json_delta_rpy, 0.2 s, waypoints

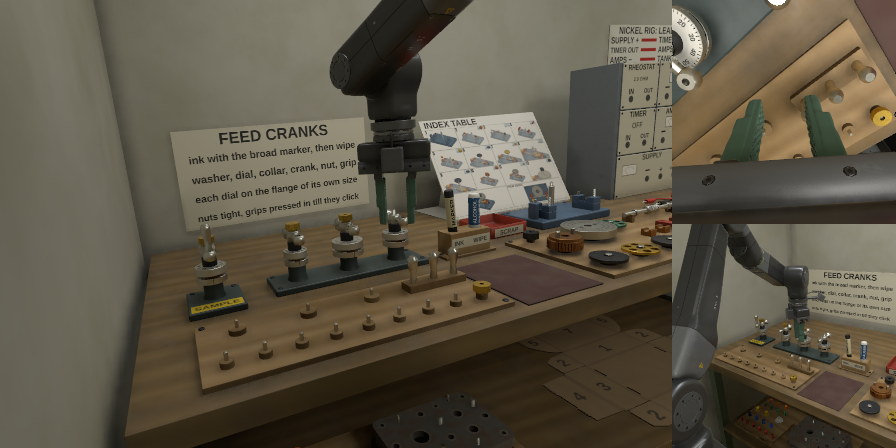R 615 101 980, 0 0 -100, -55 -84 0, 34. Camera 19 415 1129, 92 -32 -22, -35 -93 -8

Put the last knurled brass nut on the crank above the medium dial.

{"arm": {"position": {"x": -38.5, "y": -17.7, "z": -10.0}, "rotation": {"roll": 0.0, "pitch": 0.0, "yaw": 9.5}}}
